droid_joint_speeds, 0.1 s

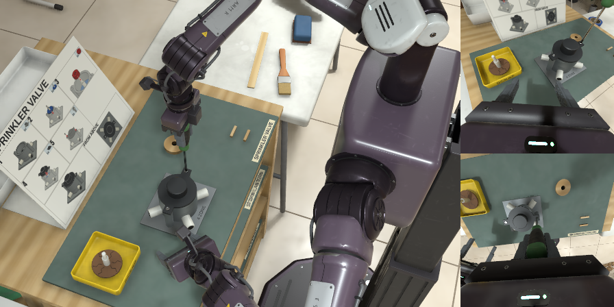R joints 109 9 -114 85 -71 23 -11, 490 -6 250, -4 0 -100, -5 -100 0, 29. L joints -27 76 -17 125 -7 -15 -124, 422 218 130, 63 -43 -65, -57 -82 0, 76. Torso joints 817. Base. Camera 91 801 1434, 19 -55 -81, -94 -35 1

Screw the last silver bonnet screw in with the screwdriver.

[-0.11, -0.01, 0.10, -0.18, -0.11, 0.02, 0.57, 1.00, 0.00, 0.00, 0.00, 0.00, 0.00, 0.00, 0.00, 0.31, 0.000, 0.000, 0.000, 0.00]
